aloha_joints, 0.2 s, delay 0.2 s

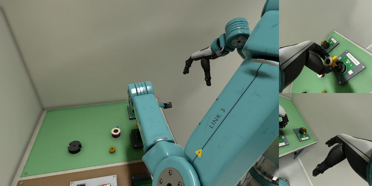R joints 26 -1 -60 118 -12 -113 55, 345 27 1081, 0 0 -100, 100 0 0, 96, tips 15 -12 123, 21 106 124, 4 106 125. L joints -5 37 -11 112 37 -58 -5, 386 274 950, 1 0 -100, -90 43 0, 31, tips 15 -20 124, 25 -66 126, 7 -66 125. Torso joints 488. Base. Camera -52 565 1434, 69 -45 -56, -56 -83 -1
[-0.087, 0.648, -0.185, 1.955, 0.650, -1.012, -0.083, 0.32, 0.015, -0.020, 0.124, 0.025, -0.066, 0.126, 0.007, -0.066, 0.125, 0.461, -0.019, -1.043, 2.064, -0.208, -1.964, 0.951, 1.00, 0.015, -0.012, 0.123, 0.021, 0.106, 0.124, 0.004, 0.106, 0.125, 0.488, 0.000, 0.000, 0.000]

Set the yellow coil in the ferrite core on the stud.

[-0.131, 0.638, -0.186, 1.970, 0.619, -0.994, -0.067, 0.17, 0.017, -0.036, 0.121, 0.023, -0.058, 0.123, 0.006, -0.060, 0.123, 0.461, -0.019, -1.043, 2.064, -0.209, -1.964, 0.951, 1.00, 0.015, -0.012, 0.123, 0.021, 0.106, 0.124, 0.004, 0.106, 0.125, 0.488, 0.000, 0.000, 0.000]
